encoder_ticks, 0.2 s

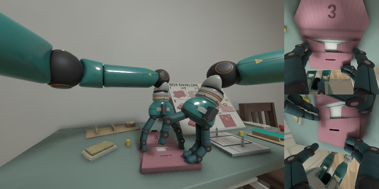R joints 96 62 -71 107 -72 59 -45, 457 -33 50, -13 54 -83, 23 -80 -55, 67, tips 0 -42 142, 12 43 143, -12 40 143. L joints 105 30 -69 69 -87 95 -15, 529 -1 23, -20 -3 -98, 24 -97 -2, 113, tips 0 66 148, 12 -67 148, -12 -62 150. Torso joints 393. Base. Head 9 0. Camera 185 14 192, 99 15 0, 15 -99 0
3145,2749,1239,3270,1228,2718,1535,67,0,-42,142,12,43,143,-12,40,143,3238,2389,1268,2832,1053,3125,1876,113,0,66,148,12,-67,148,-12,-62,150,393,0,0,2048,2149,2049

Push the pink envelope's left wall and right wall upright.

3137,2748,1239,3269,1227,2711,1529,75,0,-43,142,12,48,143,-12,50,144,3236,2389,1266,2831,1052,3125,1875,105,0,63,149,12,-63,149,-12,-64,149,393,0,0,2048,2148,2050
